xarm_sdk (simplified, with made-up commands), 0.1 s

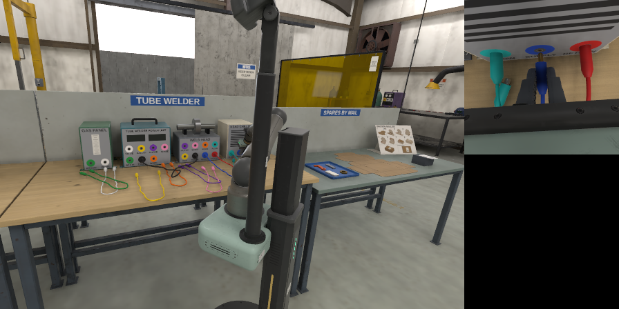R 394 -659 54, 46 -34 -82, -60 -80 0, 14. Base. Camera -348 832 530, 46 -84 -28, -87 -49 5
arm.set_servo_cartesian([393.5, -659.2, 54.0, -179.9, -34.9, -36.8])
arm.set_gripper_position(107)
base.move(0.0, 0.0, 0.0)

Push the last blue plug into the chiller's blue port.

arm.set_servo_cartesian([394.0, -660.2, 53.1, -179.7, -34.4, -36.5])
arm.set_gripper_position(0)
base.move(0.2, -0.1, 0.0)
